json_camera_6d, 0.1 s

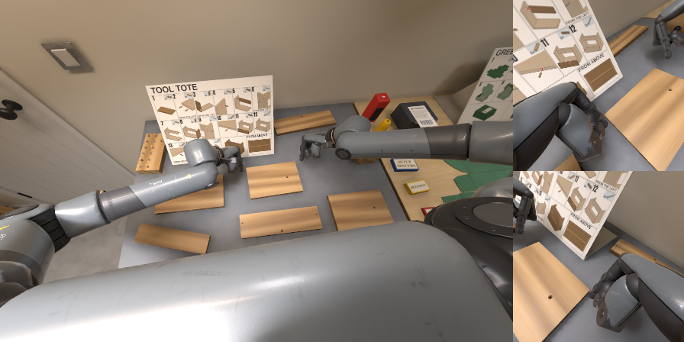R 181 -51 751, -23 70 68, -47 -69 55, 0, tips 23 43 81, 23 47 124, 6 44 75, -13 40 67. L -63 -7 729, 30 63 72, -18 78 -60, 0, tips 25 -43 81, 23 -47 124, 6 -44 75, -13 -40 67. Base. Head -9 62. Camera 699, 0 -46 -89
{"right": {"position": [0.181, -0.051, 0.751], "rotation": [-0.853, 0.191, -0.485, -0.468, -0.693, 0.549], "gripper": 0.000, "thumb": [0.023, 0.043, 0.081], "index": [0.023, 0.047, 0.124], "middle": [0.006, 0.044, 0.075], "ring": [-0.013, 0.040, 0.067]}, "left": {"position": [-0.063, -0.007, 0.729], "rotation": [0.936, -0.053, -0.349, -0.181, 0.778, -0.602], "gripper": 0.000, "thumb": [0.025, -0.043, 0.081], "index": [0.023, -0.047, 0.124], "middle": [0.006, -0.044, 0.075], "ring": [-0.013, -0.040, 0.067]}, "base": [0.000, 0.000, 0.000], "head": [-0.159, 1.089]}

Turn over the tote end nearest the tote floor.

{"right": {"position": [0.181, -0.049, 0.752], "rotation": [-0.854, 0.191, -0.484, -0.466, -0.693, 0.550], "gripper": 0.000, "thumb": [0.023, 0.044, 0.081], "index": [0.024, 0.047, 0.124], "middle": [0.006, 0.043, 0.075], "ring": [-0.013, 0.040, 0.067]}, "left": {"position": [-0.063, -0.007, 0.729], "rotation": [0.935, -0.054, -0.350, -0.180, 0.779, -0.600], "gripper": 0.000, "thumb": [0.025, -0.043, 0.080], "index": [0.024, -0.049, 0.124], "middle": [0.006, -0.044, 0.075], "ring": [-0.013, -0.040, 0.067]}, "base": [0.000, 0.000, 0.000], "head": [-0.159, 1.089]}
